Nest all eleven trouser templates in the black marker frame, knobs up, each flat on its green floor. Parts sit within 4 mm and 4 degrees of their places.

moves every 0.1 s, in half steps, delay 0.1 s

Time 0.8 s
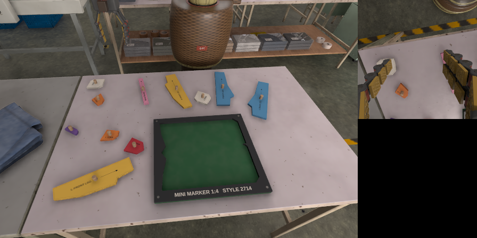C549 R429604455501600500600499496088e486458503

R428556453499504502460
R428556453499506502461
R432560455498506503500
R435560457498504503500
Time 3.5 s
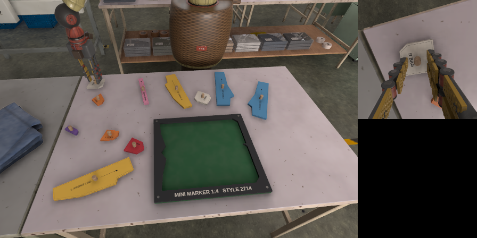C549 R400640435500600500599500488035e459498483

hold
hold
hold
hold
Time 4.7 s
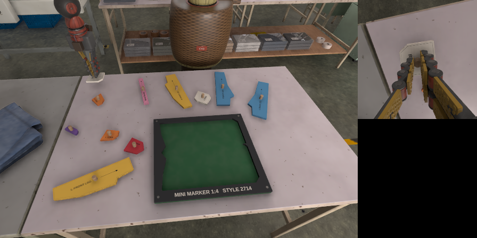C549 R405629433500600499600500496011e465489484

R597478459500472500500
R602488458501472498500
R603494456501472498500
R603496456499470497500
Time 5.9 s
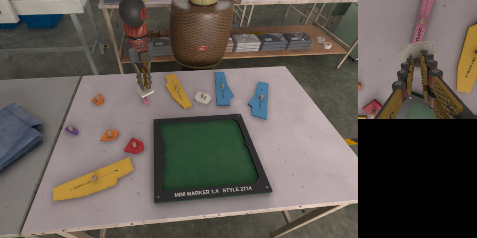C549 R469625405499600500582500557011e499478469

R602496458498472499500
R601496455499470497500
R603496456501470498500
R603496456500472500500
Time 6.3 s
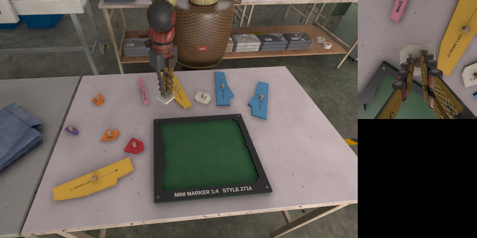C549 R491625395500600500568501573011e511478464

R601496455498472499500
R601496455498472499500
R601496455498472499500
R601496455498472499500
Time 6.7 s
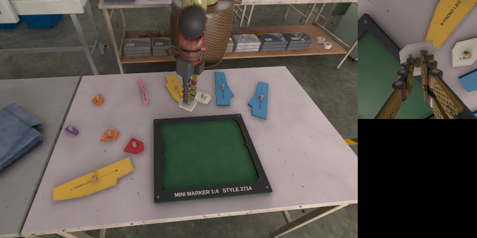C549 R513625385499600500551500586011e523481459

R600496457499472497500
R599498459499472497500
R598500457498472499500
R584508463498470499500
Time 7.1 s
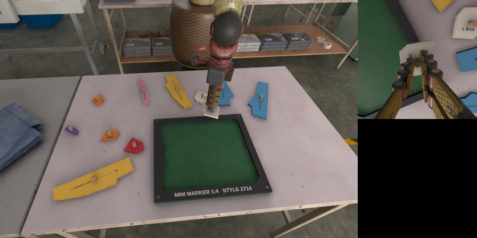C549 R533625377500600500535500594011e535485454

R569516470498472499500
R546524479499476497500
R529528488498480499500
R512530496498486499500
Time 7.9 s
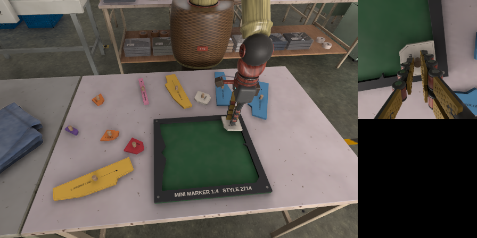C549 R554635368500600500506500600011e545497448

R499496502500498500500
R499496502
R499498502
R500502504500496500500
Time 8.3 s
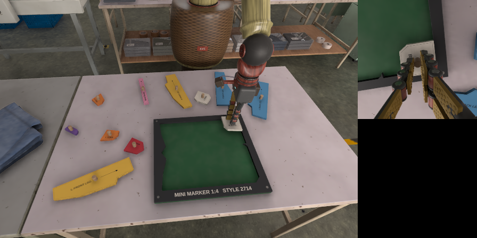C549 R554635368500600499505501600011e545497448

R501504506
R502504504499498502500
R501502503
R498504503
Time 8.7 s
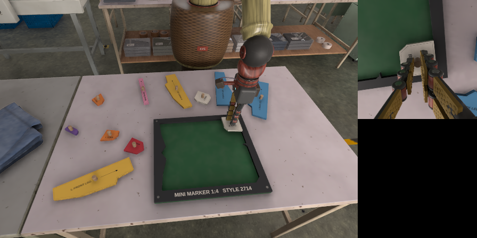C549 R554636368499600499503501600011e546497448

R496504502
R499506502
R501504503
R501504506
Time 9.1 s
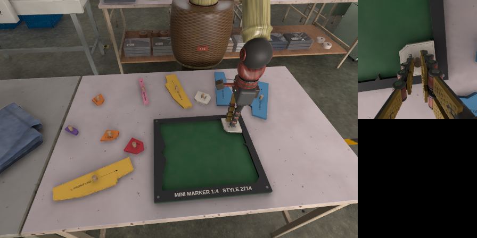C549 R554638368499600499503501600011e546499447

R501504506500500500523
hold
hold
hold
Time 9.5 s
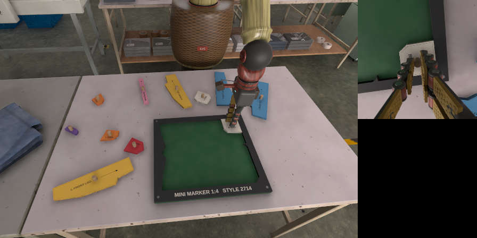C549 R554639368499600499503501600011e546499447

hold
hold
hold
hold
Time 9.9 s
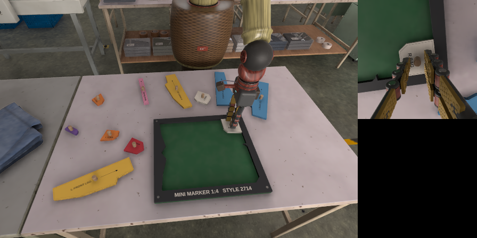C549 R555639369499600499503501600030e546499447

hold
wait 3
R496496502
hold
R496498502
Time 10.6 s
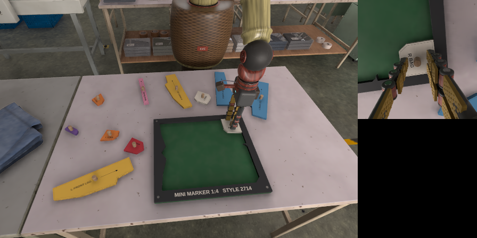C549 R555639369499600499503501600034e546499447

hold
hold
R499478502
R498460503501498498500
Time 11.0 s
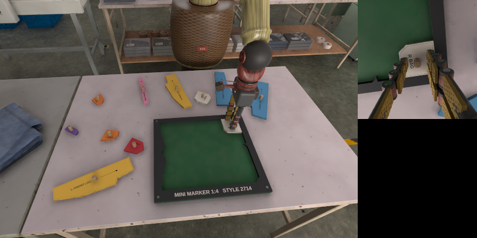C549 R554640369499600499503501600034e546499447

R497450512
R497456527
R499464547
R500474564500498500500
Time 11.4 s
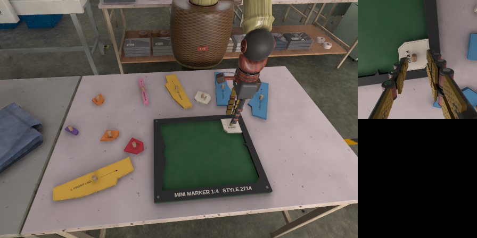C549 R554631371500600500502500600034e545492450

R499484584
R499490599
R498494605
R499494603
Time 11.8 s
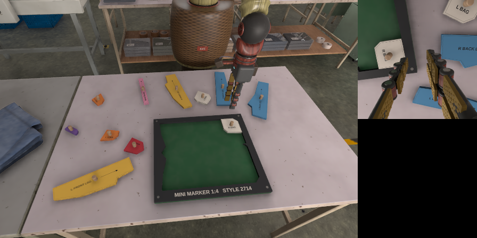C549 R554628388500600499501501600034e546481459

R499496603503498499500
R500500602
R500506597501498498500
R498510589
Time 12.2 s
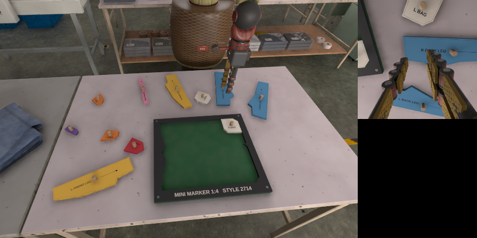C549 R554628410500600499500501600034e546473469

R498514574
R498518556502498501500
R499520535
R500516519
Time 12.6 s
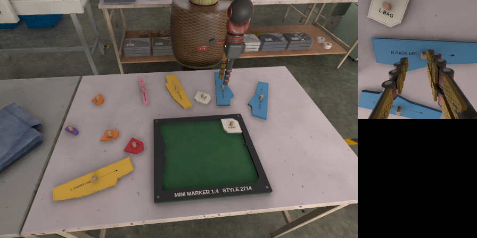C549 R554632426500600499499501600034e546470474

R498508511
hold
hold
hold
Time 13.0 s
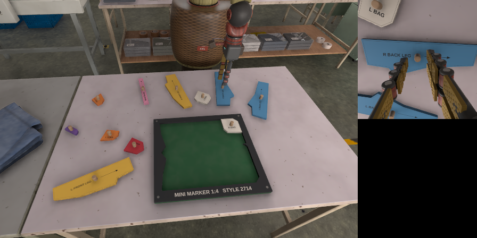C549 R554634428500600500499500600034e547471474

R499506502
R500518500
R501526503
R500526500498500499466
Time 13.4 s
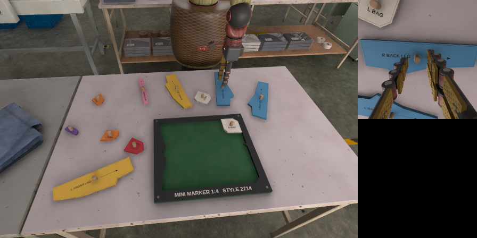C549 R555637428500600500499500600034e547473472

R499518502
R498510503
R499504502500500500500
hold
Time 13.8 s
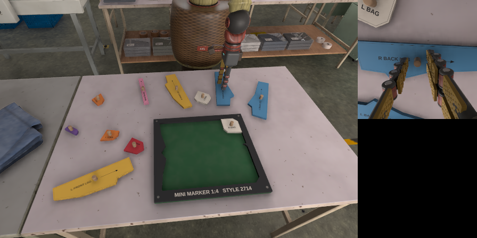C549 R555641428500600499499501600032e548476470

hold
hold
hold
hold
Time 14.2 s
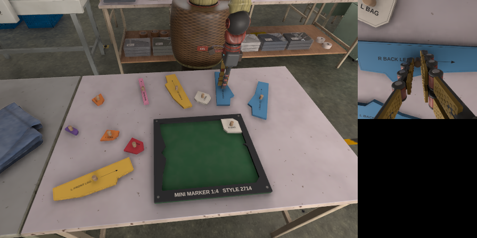C549 R555642428500600500499500600012e548477469

R496478502
R497460501
R494444494500508500500
R488440485500516500500
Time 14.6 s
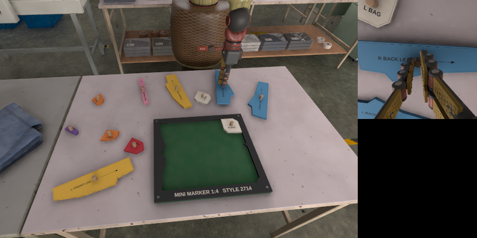C549 R555638428500600499499501600011e547474472

R480446471500524500500
R472458461500532500500
R462470448500536500500
R457480440500536500500
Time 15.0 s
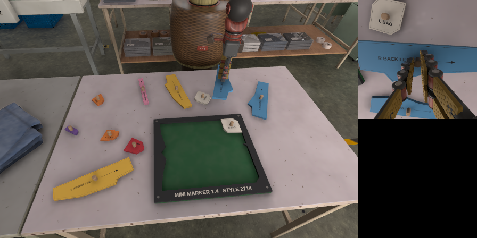C549 R551628422500600500516500599011e544468475

R455490436500536500500
R455494436500536500500
R454496438497536501500
R454496438497536501500
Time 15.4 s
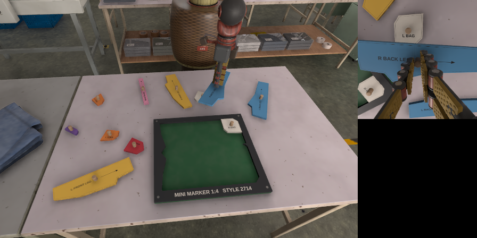C549 R542626408500600501542499591011e538471469

R456496439499536502500
R455496436499534502500
R457496437497534501500
R455496436498536499500
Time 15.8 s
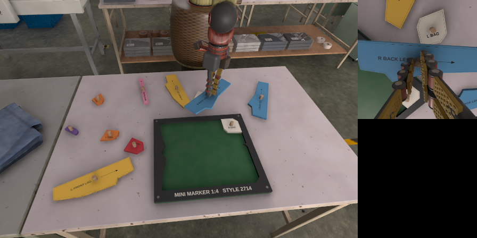C549 R533625394500600501565500576011e534477463

R454496438498536499500
R454496438499536502500
R457498437499536502500
R458500438497536501500
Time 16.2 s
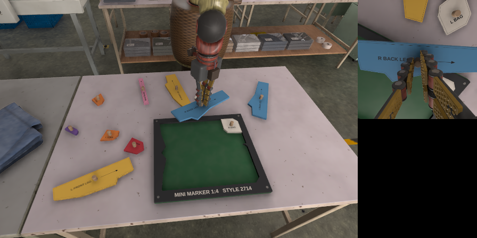C549 R523626380500600500583500556011e528484456

R462508448497536501500
R470514458497534501500
R478524472499530502500
R486528482500526500500
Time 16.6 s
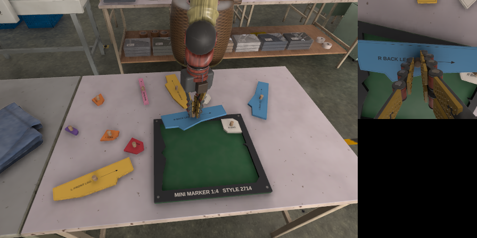C549 R515628368500600500595500532011e524492450

R493530493498516499500
R498524499497508501500
R501510503
hold
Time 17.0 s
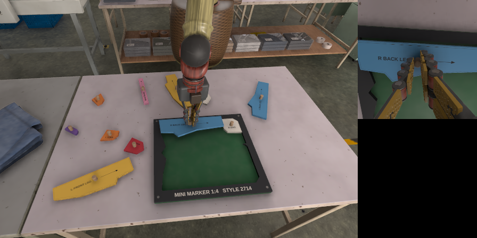C549 R513635365500600500598500519011e523499447

hold
hold
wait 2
R502496501
hold
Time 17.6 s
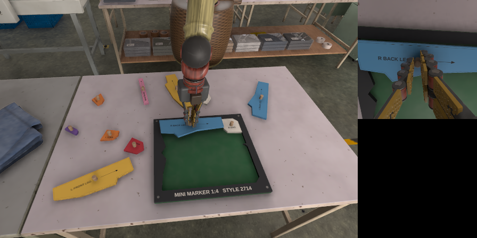C549 R513635365500600500598500519011e523499447

hold
hold
R501498503
R500502504501498498500
R501506506
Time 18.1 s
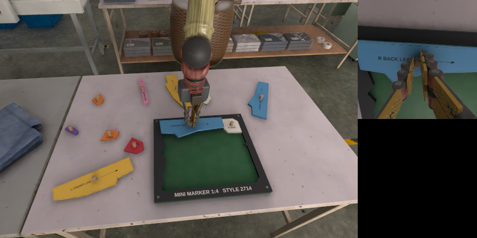C549 R513635365500600499598500519011e523499447

R501508503
R501506503
R498506503
R498506503
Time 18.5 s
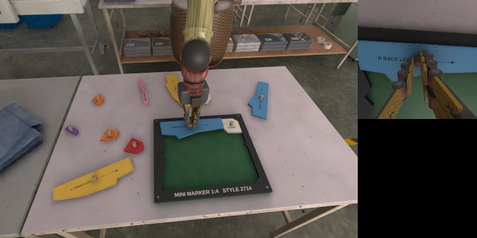C549 R514638365500600500598499520011e523501446

R497504505
R498502503500500500523
R500500504
hold
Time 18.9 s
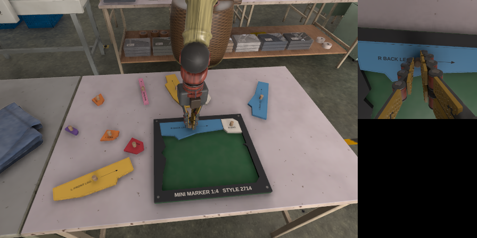C549 R513639366500600500598500520011e523502446

hold
hold
hold
hold
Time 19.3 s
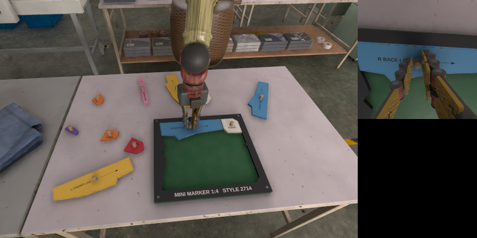C549 R513640366500600500598500520022e523502446

hold
R499496502
hold
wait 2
R501478503
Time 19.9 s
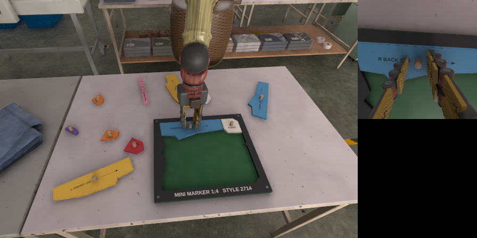C549 R513640366500600500598499520034e522502446

R498460503
R494450510
R483454523500498500500
R470464540
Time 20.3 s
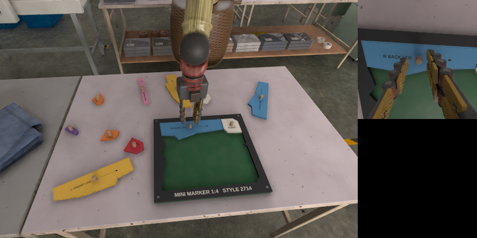C549 R512633367500600500598500520034e522497448

R458474556500498500500
R444484574500498500500
R437488585
R432492589502498501500
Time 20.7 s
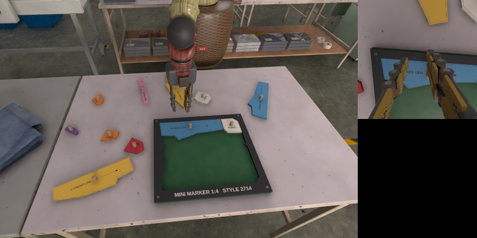C549 R502628380500600499598500522034e518488455

R431496591502498501500
R434498591502498501500
R434498591500498500500
R434496591
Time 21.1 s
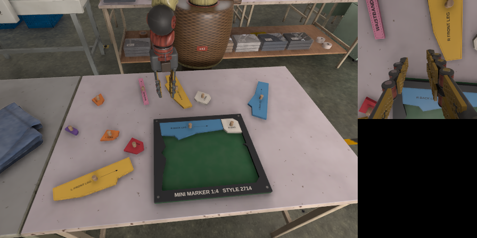C549 R487628399500600499597500523034e510480464

R434496591502498501500
R434496591
R435496589502498501500
R440496585502498501500
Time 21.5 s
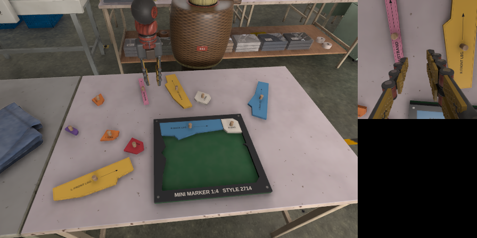C549 R472628418501600499597500524034e501475474

R445496576
R456496562502498501500
R467498548
R479498529501498503500
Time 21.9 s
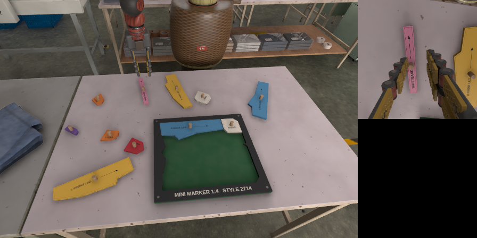C549 R461628433501600499597499526034e494472482

R489496517
R497496508
R501496503500500500500
hold
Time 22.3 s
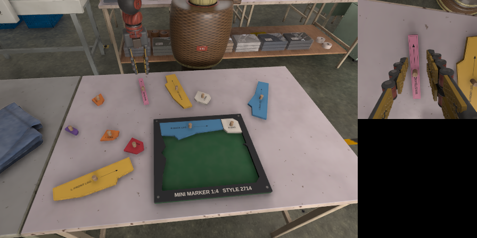C549 R458628436500600499596500526034e492472484

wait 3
R503496502
hold
R503496502
hold
hold
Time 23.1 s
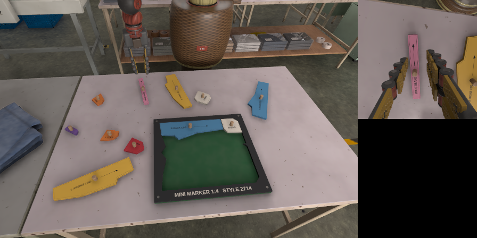C549 R458628436500600499596500526034e492472484

hold
B502497500
B507489500
B514478500
B521466499
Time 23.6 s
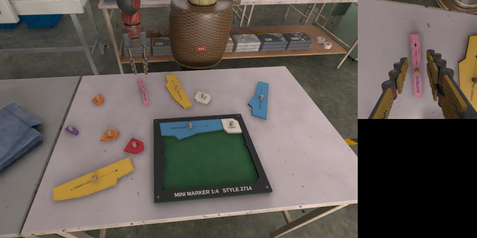C549 R456627435500600499596501526034e490472483

B526457499
R494500501 B530451499
B533448500
B533447500
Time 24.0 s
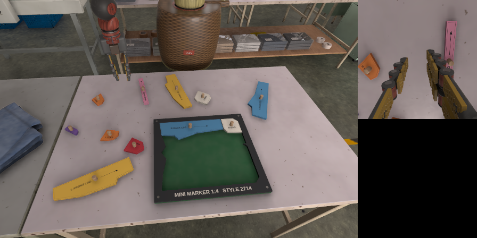C549 R439628424500600499596500526034e473472472

B531450499
B527456499
B522465499
B515475500
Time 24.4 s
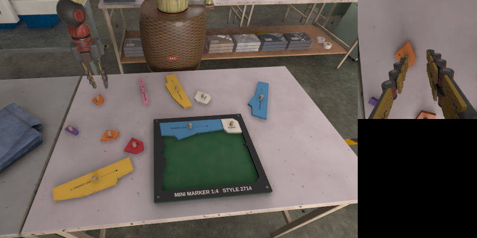C549 R415628410500600500597500526034e452471459

B508487500
hold
hold
hold
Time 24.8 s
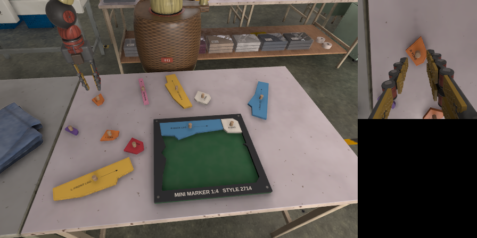C549 R411628407500600499597500526034e445471455

hold
R497502498
R499518497
R501536498
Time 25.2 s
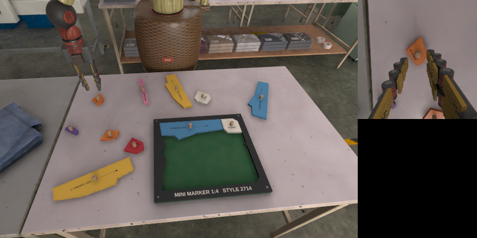C549 R411628407500600499597500526034e445472455

R501550498
R499552497500500500466
R502542501
R501526503
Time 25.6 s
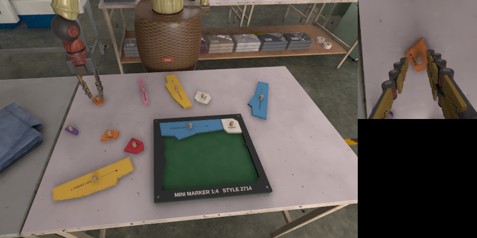C549 R411640406501600500597499526034e441479450

R501508503
hold
R503496502
hold
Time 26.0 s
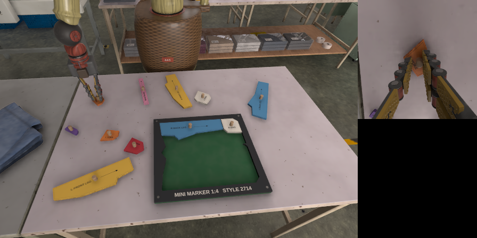C549 R410642406500600500597500526015e440482448

hold
hold
R502480501
R504460500
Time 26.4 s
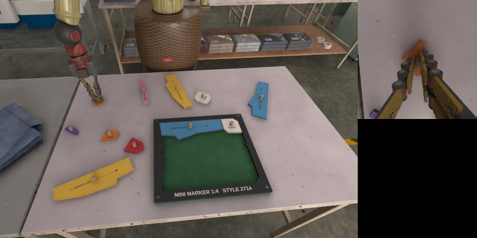C549 R411642406500600500597500526011e440482448

R510446495500494500500
R522442488500490500500
R538448477500484500500
R555458466500478500500
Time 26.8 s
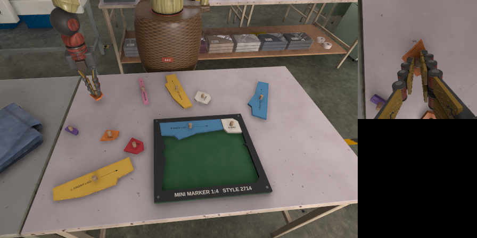C549 R414631404500600500595500531011e444475451

R570470452500476500500
R583482446500474500500
R588490442500474500500
R588494442498476499500
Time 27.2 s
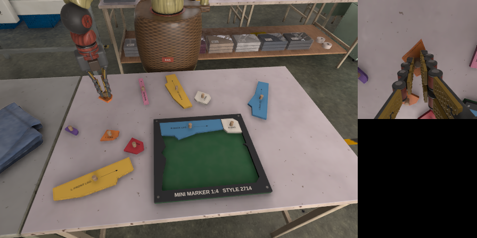C549 R430626394499600500588501548011e455471449

R588496442499476497500
R589498445499474497500
R588498442498474499500
R588496442498476499500
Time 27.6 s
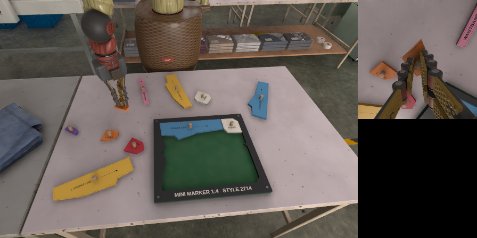C549 R449626381500600500577500564011e465473442

R588498442498476499500
R588498442498476499500
R587498444498476499500
R587496444498476499500
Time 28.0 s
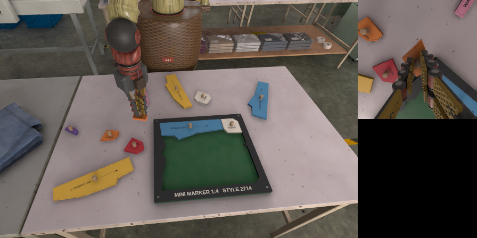C549 R468626368499600500565500576011e476476436

R587498444499474497500
R584502442499474497500
R573508451498476499500
R559516462498476499500
